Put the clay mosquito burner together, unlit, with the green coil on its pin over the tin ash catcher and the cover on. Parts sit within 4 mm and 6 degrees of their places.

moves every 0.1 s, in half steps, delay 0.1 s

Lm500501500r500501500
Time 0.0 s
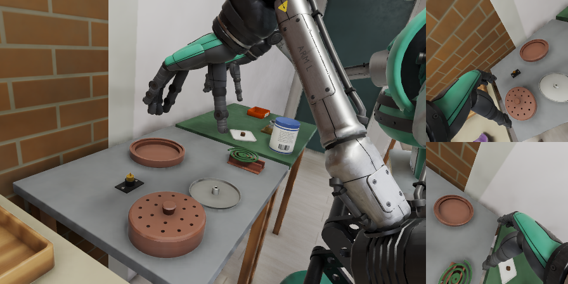C522 R515542459501600501414500551096t515488623i521606624m504606625r487607622l472604602e602523492 L496532358500600501586500449096t515512623i521394624m504394625r487393622l472396602e554540295

L505508506500504500500t500494501i500506501m500506500r500506500l500504502
L511520519500510500500t500489501i500511501m500512500r500512500l500509504
L517532532500516500500t500489501i500512501m500512500r500512500
L525542544500522500500t500488500i500512500m500512500r500512500
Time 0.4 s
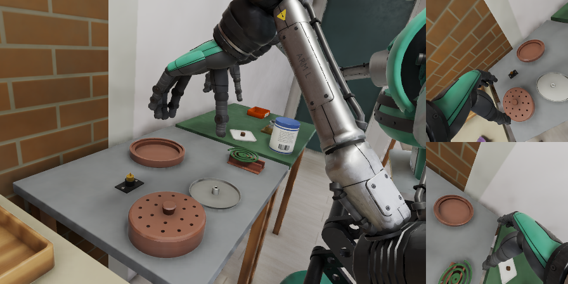C522 R515542459501600501414500551096t515488623i521606624m504606625r487607622l472604602e602523492 L498536362500600500582500443083t515502624i521405626m504404625r488404622l472403606e556542295

L532550554500526500500t500488500i500511500m500512500r500512500l501505503
L536554563500530500500t500488500i500511500m500512500r500512500l501510503
L537556566502532499500t500487500i500511500m500512500r500512500l501513503
L537556566502532499500t500496500i500502500m500501500r500505500l500510501
